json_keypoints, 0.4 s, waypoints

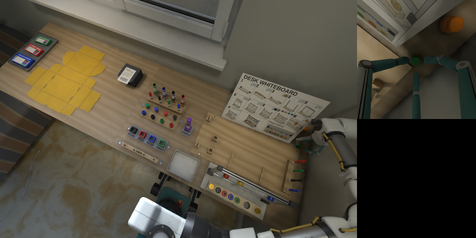R 693 -540 36, 3 -12 -99, 23 -97 12, 36, tips 0 -24 199, 21 12 200, -21 12 200. Base. Camera 232 14 924, 32 16 -93, 42 -91 -1
{"arm": {"points": [689.0, -526.2, 155.4, 686.8, -513.3, 32.9, 699.3, -567.1, 39.7], "thumb": [0.0, -24.4, 199.4], "index": [20.8, 12.2, 199.7], "middle": [-21.1, 11.7, 199.7]}, "base": [0.0, 0.0, 0.000]}

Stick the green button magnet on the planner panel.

{"arm": {"points": [689.0, -526.6, 144.8, 686.8, -514.0, 22.3, 699.2, -567.3, 29.0], "thumb": [0.0, -23.6, 199.5], "index": [20.7, 12.2, 199.8], "middle": [-21.2, 11.7, 199.7]}, "base": [0.0, 0.2, 0.000]}
